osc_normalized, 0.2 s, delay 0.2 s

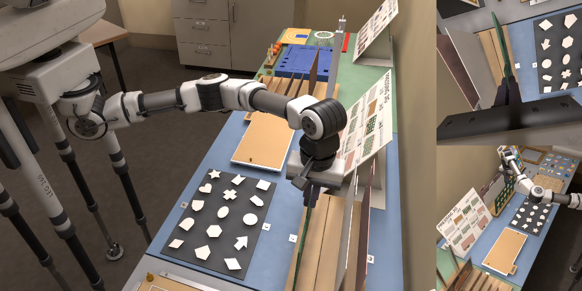R 866 -42 208, 0 0 -100, -100 -1 0, 4. Base. Camera 896 -564 786, -33 70 -63, 93 37 -8

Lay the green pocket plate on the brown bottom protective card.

[-0.093, 0.111, 0.143, -0.011, -0.107, 0.196, 1.00, 0.000, 0.000, 0.000]
